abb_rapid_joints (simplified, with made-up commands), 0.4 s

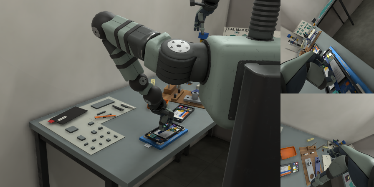R joints 142 -3 57 75 61 -23 -11, 562 11 402, 0 0 -100, 100 0 0, 81, tips 13 -10 103, 18 89 104, 3 90 105, -11 90 102. L joints 111 42 12 134 -14 34 -87, 347 163 39, 0 0 -100, -74 67 0, 8, tips 15 -24 90, 15 -52 92, 6 -37 56, -9 -35 50. Torso joints 821. Base. Camera -673 388 618, 92 -10 -38, -9 -99 5
T_ROB_R: MoveAbsJ [141.9,-2.7,57.3,74.8,61.0,-22.7,-10.9], v10, fine, tool0;
T_ROB_R: g_MoveTo 80.6;
T_ROB_R: Set_thumb [12.5,-10.3,103.3];
T_ROB_R: Set_index [17.8,89.0,104.3];
T_ROB_R: Set_middle [3.3,89.6,105.3];
T_ROB_R: Set_ring [-10.6,89.9,102.2];
T_ROB_L: MoveAbsJ [110.9,41.9,11.8,134.3,-13.6,33.7,-87.0], v10, fine, tool0;
T_ROB_L: g_MoveTo 7.5;
T_ROB_L: Set_thumb [14.6,-24.3,90.4];
T_ROB_L: Set_index [14.8,-51.9,91.7];
T_ROB_L: Set_middle [5.7,-36.9,55.9];
T_ROB_L: Set_ring [-8.8,-35.1,49.6];
Set_torso [820.9];
Set_base [0.0,0.0,0.0];

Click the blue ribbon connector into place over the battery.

T_ROB_R: MoveAbsJ [141.9,-2.7,57.3,75.0,61.0,-22.6,-10.8], v10, fine, tool0;
T_ROB_L: MoveAbsJ [108.2,41.9,12.7,133.1,-14.8,34.3,-88.1], v30, fine, tool0;
T_ROB_L: g_MoveTo 4.9;
T_ROB_L: Set_thumb [14.6,-25.9,89.0];
T_ROB_L: Set_index [15.3,-48.2,90.4];
T_ROB_L: Set_middle [5.7,-36.9,56.9];
T_ROB_L: Set_ring [-8.8,-34.6,50.2];
Set_base [-0.1,0.0,0.0];
